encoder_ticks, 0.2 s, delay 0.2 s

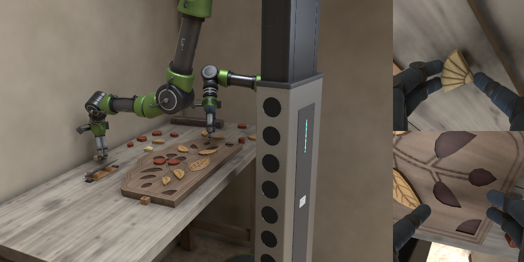R joints -22 -21 118 40 -104 84, 272 -69 81, 0 1 -100, 57 -82 0, 66, tips 0 -42 145, 12 41 147, -12 41 147. L joints 11 9 79 28 -58 132, 573 274 24, 0 0 -100, 89 -46 0, 34, tips 0 26 145, 12 -25 146, -12 -25 147. Torso joints 730. Base. Camera -679 1157 560, 61 -73 -29, -77 -63 -3
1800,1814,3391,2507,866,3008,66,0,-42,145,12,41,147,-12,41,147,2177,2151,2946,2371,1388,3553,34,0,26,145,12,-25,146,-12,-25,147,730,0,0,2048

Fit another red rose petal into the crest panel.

2128,1815,3410,2505,839,3004,66,0,-42,145,12,41,147,-12,41,146,2119,2059,3145,2381,1258,3538,20,0,19,143,12,-20,145,-12,-19,145,730,0,0,2048
